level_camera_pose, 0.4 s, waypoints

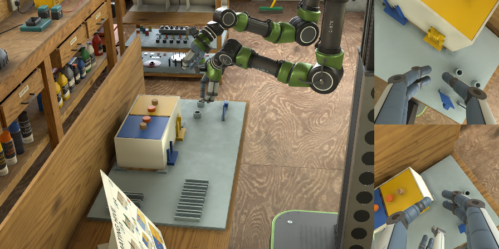R -31 836 1943, -48 86 19, 56 13 82, 21, tips 0 -19 145, 12 18 147, -12 19 147. L 30 929 1849, -31 95 -1, -33 -10 94, 21, tips 0 19 146, 12 -18 147, -12 -18 147. Base. Camera 1089, -2 49 87, 100 4 0
R492709736452586519556513582021t500500500i500500500m500500500 L508732712469595499467490594021t500500500i500500500m500500500 B500500500

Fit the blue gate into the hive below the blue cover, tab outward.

R492709736452586519556513582020 L540740733452588505480483597021i500500501
